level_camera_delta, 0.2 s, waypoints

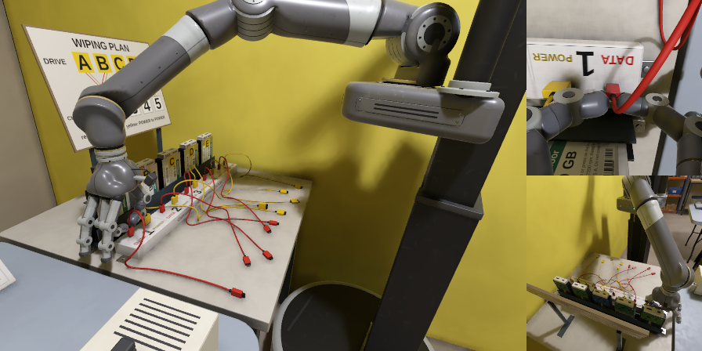R -303 390 539, 8 100 -1, -30 1 -95, 7, tips 0 -17 158, 30 95 176, 0 13 161, -30 94 176. Base. Camera 454, 3 39 92, 100 -8 0

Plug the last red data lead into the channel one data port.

R503511501500500500493t500512493i500500500m500479487r500500500 B500500500
